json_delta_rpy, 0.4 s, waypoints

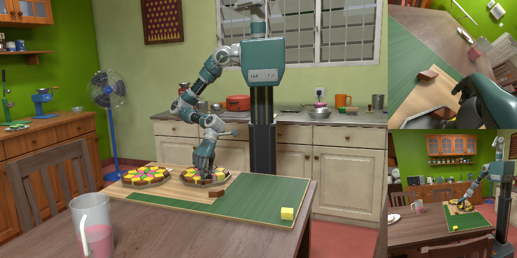R 435 -198 820, 12 -7 -99, 97 -20 13, 37, tips 15 11 124, 15 81 126, 6 44 74, -9 40 66, -21 39 59. Base. Camera 1658 109 1302, -94 -27 -22, -26 96 -6

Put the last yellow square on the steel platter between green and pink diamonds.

{"arm": {"position": {"x": 83.3, "y": 125.5, "z": 3.4}, "rotation": {"roll": 1.4, "pitch": 3.0, "yaw": 3.8}, "thumb": {"thumb_x": 0.0, "thumb_y": 0.5, "thumb_z": 0.0}, "index": {"index_x": -0.1, "index_y": -0.1, "index_z": -0.1}, "middle": {"middle_x": 0.0, "middle_y": 0.0, "middle_z": 0.2}, "ring": {"ring_x": 0.0, "ring_y": 0.0, "ring_z": 0.2}, "little": {"little_x": 0.2, "little_y": 0.0, "little_z": -0.1}}, "base": {"forward": 0.0, "left": 0.1, "turn_left": 0.0}}
